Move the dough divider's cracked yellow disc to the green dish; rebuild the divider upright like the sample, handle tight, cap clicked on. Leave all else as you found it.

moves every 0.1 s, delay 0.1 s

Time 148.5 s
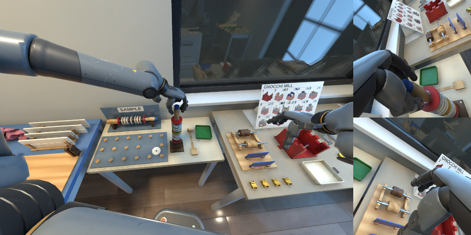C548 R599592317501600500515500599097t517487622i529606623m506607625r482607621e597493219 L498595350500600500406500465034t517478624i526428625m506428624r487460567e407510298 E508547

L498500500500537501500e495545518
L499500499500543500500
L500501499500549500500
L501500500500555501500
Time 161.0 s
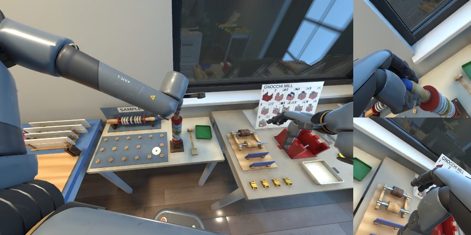C548 R599592317501600500515500599097t517487622i529606623m506607625r482607621e597493219 L498594351501600500531499405018t517471623i525436624m506436624r487458557e428507307 E508547

L499500499499447501500
L500500498499458501500e538499504
L500500499499474501500
L500499499500489500500
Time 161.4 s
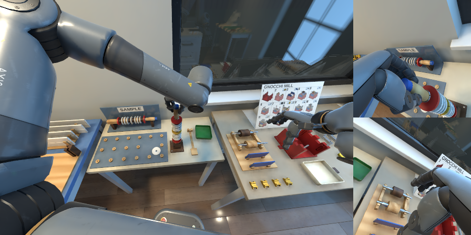C548 R599591317501600500515500599097t517487622i529606623m506607625r482607621e596492219 L498594350500600500586500448018t517471623i525436624m506436624r487458557e443506309 E508547

hold
hold
L500500500
hold
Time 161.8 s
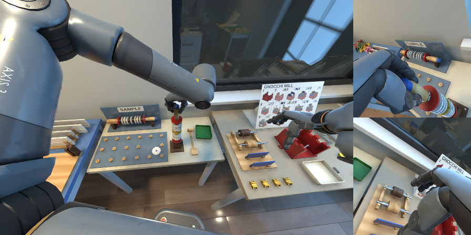C548 R599591317501600500515500599097t517487622i529606623m506607625r482607621e597492219 L498594350500600500588500453018t517471623i525436624m506436624r487458557e444507310 E508547

hold
L500499500
L499497500
L499495500
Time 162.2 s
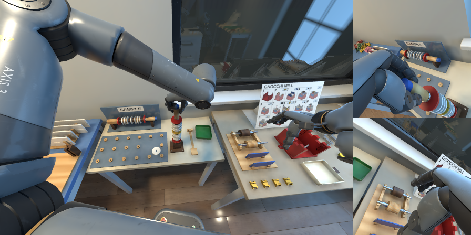C548 R599591317501600500515500599097t517487622i529606623m506607625r482607621e597492219 L498594350500600500588500453018t517471623i525436624m506436624r487458557e444506310 E508547

L500495500
L500495500
L500495500
L500496500
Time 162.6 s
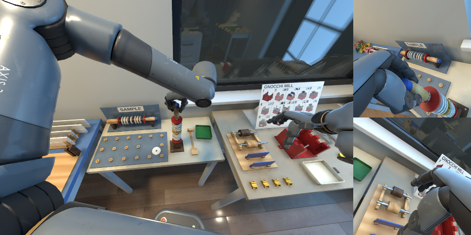C548 R599591317501600500515500599097t517487622i529606623m506607625r482607621e597492219 L498592351500600500588500453018t517471623i525436624m506436624r487458557e443506309 E508547

L500497500
hold
hold
hold
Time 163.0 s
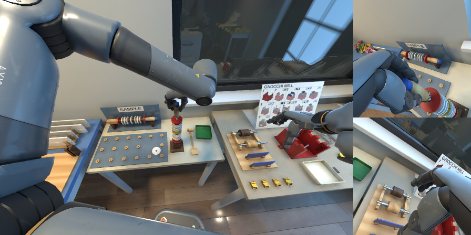C548 R599591317501600500515500599097t517487622i529606623m506607625r482607621e597492219 L498591351500600500588500453018t517471623i525436624m506436624r487458557e443505309 E508547

Rm500497500
Rm500481498r501487501
Rm500453484r503461495
Ri500499500m500444461r505440469
Rm500460455r504450452
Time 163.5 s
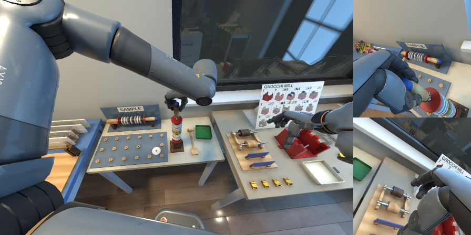C548 R599591317501600500515500599079t517487622i529605624m506559607r486565613e597492219 L498591351500600500588500453018t517471623i525436624m506436624r487458557e443505309 E508547

Rm500484468r501476454
hold
Rm500500496
Rt500501500i500497501r500500497
